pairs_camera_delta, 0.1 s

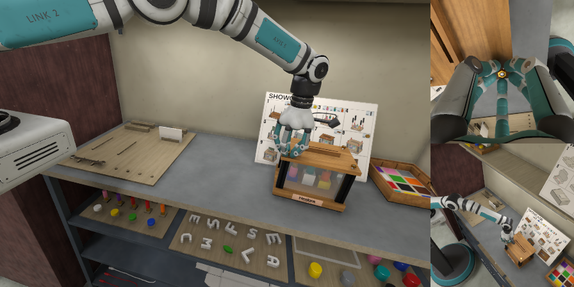R 238 23 648, -6 89 46, -99 2 -17, 20, tips 0 -18 147, 17 -6 147, 11 15 147, -11 15 146, -17 -6 146. Base. Camera 486, 6 -89 -46

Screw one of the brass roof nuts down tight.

position x=+1 y=+1 z=+1 rotation rx=+0.2 ry=+0.6 rz=-0.1 grip=-5 thumb thumb_x=+0 thumb_y=+4 thumb_z=+0 index index_x=-4 index_y=+1 index_z=+0 middle middle_x=-2 middle_y=-3 middle_z=+0 ring ring_x=+2 ring_y=-2 ring_z=+0 little little_x=+3 little_y=+1 little_z=+0 | base forward=+0 left=+0 turn_left=+0.0
